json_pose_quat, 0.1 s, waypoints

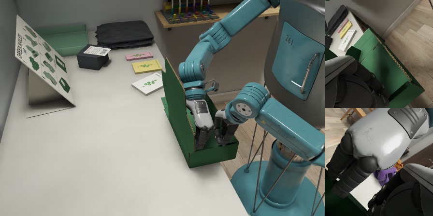R 485 117 100, 14 17 -97, 1 98 18, 0, tips 14 40 124, 21 48 125, 4 49 125. L 406 115 95, 9 14 -99, -7 99 14, 0, tips 14 -42 124, 22 -51 125, 4 -50 125. Base. Camera 735 675 722, -19 -76 -62, -97 25 -1
{"right": {"position": [0.485, 0.117, 0.100], "rotation": [0.071, 0.014, 0.994, 0.088], "gripper": 0.000, "thumb": [0.014, 0.040, 0.124], "index": [0.021, 0.048, 0.125], "middle": [0.004, 0.049, 0.125]}, "left": {"position": [0.406, 0.115, 0.095], "rotation": [0.049, -0.031, 0.996, 0.070], "gripper": 0.000, "thumb": [0.014, -0.042, 0.124], "index": [0.022, -0.051, 0.125], "middle": [0.004, -0.050, 0.125]}, "base": [0.000, 0.000, 0.000]}

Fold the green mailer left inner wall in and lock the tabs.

{"right": {"position": [0.481, 0.103, 0.124], "rotation": [0.071, 0.015, 0.994, 0.084], "thumb": [0.015, 0.037, 0.124], "index": [0.021, 0.057, 0.127], "middle": [0.003, 0.060, 0.127]}, "left": {"position": [0.406, 0.115, 0.096], "rotation": [0.050, -0.031, 0.996, 0.070], "gripper": 0.021, "thumb": [0.015, -0.025, 0.124], "index": [0.023, -0.067, 0.125], "middle": [0.004, -0.070, 0.127]}}
